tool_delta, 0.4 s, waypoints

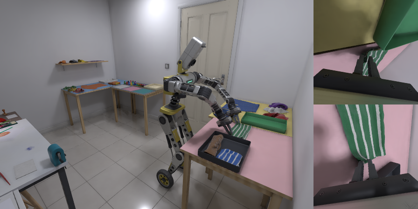R 582 641 1082, 45 82 -37, 63 -58 -52, 14. L 735 641 1272, 15 75 -64, 63 -57 -52, 14. Base. Camera 1429, -1 34 94, 100 2 0

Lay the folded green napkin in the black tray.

R500494493 L497494494500500500500 B500500500
